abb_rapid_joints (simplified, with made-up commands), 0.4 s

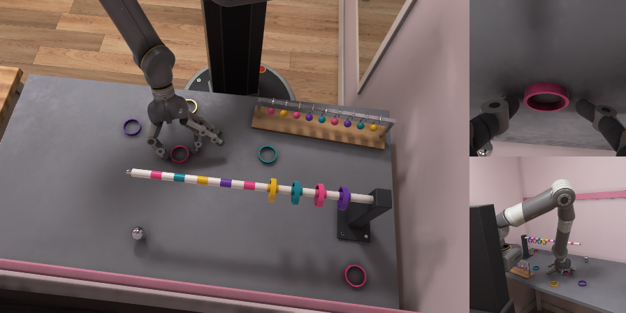R joints 88 62 35 130 -7 -20 -147, 440 -273 825, 58 2 -82, -2 100 2, 67, tips 0 -46 176, 30 124 157, 0 44 178, -30 125 157. Torso joints 857. Base. Camera 881 -191 1784, -37 7 -92, 20 98 0
MoveAbsJ [87.7,62.4,34.5,129.6,-6.9,-20.4,-146.5], v10, fine, tool0;
g_MoveTo 67.0;
Set_thumb [0.0,-46.2,176.0];
Set_index [30.3,124.3,157.2];
Set_middle [0.0,44.1,178.3];
Set_ring [-30.3,124.6,156.8];
Set_torso [857.4];
Set_base [0.0,0.0,0.0];

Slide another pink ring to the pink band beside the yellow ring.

MoveAbsJ [87.1,62.9,34.3,129.2,-6.6,-20.7,-146.4], v10, fine, tool0;
g_MoveTo 65.3;
Set_thumb [0.0,-44.0,176.0];
Set_index [30.3,124.5,157.0];
Set_middle [0.0,41.7,178.4];
Set_ring [-30.3,124.4,157.1];
